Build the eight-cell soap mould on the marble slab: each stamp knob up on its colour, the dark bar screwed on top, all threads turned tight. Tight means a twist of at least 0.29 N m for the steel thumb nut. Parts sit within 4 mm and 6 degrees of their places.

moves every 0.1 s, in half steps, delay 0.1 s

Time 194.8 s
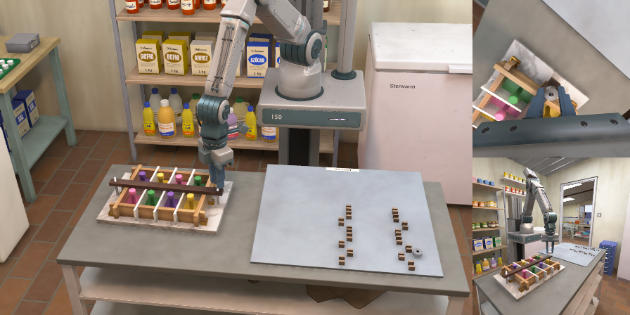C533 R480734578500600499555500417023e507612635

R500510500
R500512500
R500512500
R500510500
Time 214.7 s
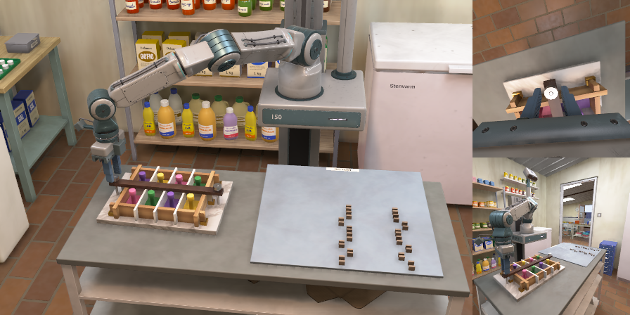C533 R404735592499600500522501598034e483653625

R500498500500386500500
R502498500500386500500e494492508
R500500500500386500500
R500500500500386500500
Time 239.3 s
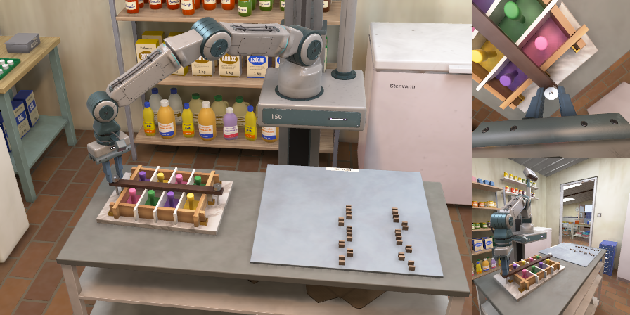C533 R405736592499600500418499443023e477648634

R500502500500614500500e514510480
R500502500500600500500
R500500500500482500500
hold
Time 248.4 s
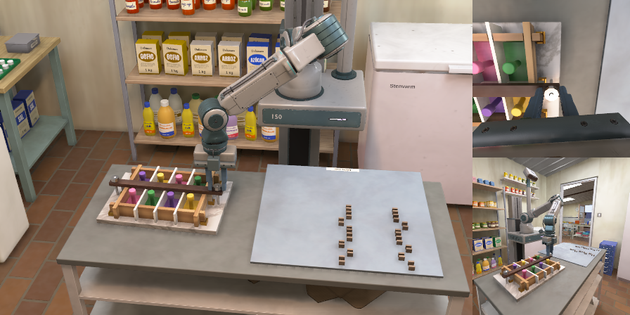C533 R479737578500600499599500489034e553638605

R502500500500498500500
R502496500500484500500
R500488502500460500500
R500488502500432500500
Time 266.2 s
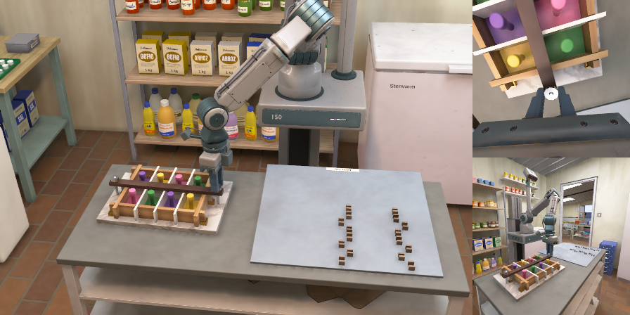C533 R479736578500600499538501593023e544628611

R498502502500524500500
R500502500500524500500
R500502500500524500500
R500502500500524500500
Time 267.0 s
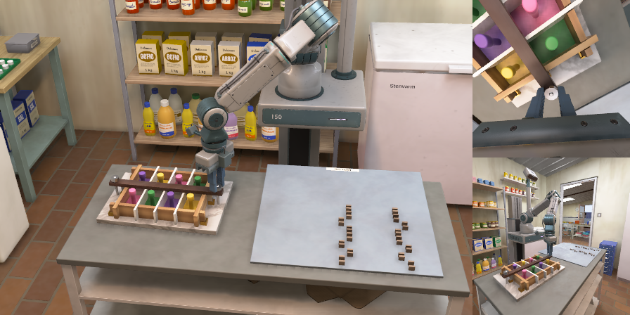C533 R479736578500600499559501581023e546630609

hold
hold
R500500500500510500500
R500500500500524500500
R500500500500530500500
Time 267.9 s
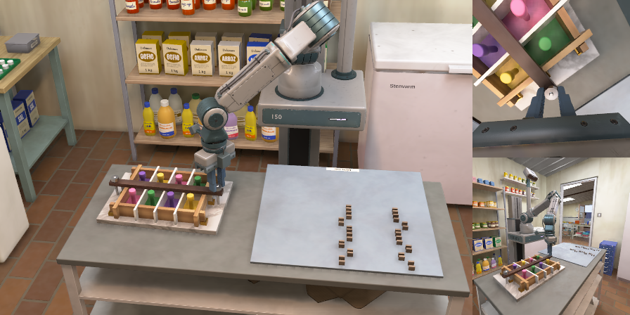C533 R479736578500600499571501571022e547631609

R500500500500502500512
hold
hold
hold
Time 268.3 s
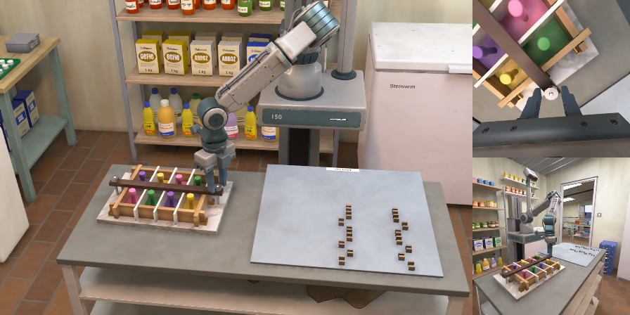C533 R479736578500600499572501570034e547631609

R500484500
R500464500
R502438504
R506422510
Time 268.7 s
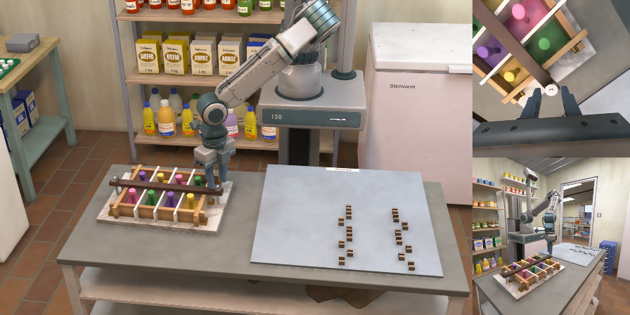C533 R479732578500600499572501569034e548629610

R517416528
R529420547
R539430565
R543444573
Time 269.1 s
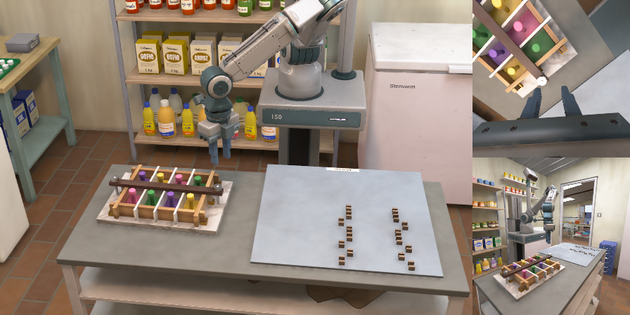C533 R484715585500600498572501569034e553618618

R541460571
R537476561e533462549
R525496544
R514508526
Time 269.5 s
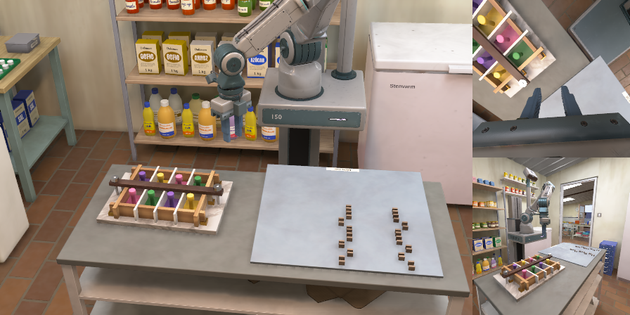C533 R492708599500600498572501569034e560606631

R506510510
R502504504
hold
hold
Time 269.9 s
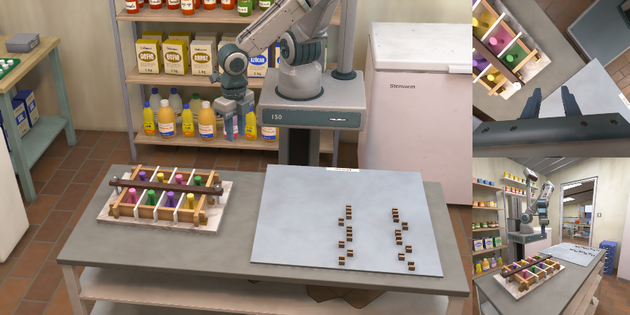C533 R493709601500600499572501569034e562605632

hold
hold
hold
hold
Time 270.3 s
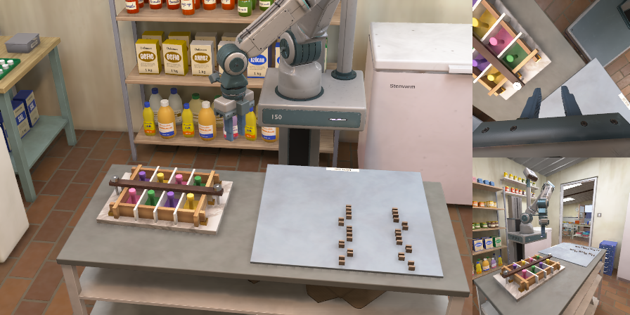C533 R493709601500600499572501569034e562605632

hold
hold
hold
hold
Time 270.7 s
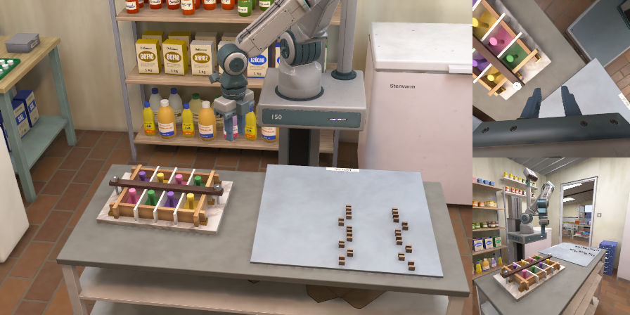C533 R493709601500600499572501569034e562605632

done
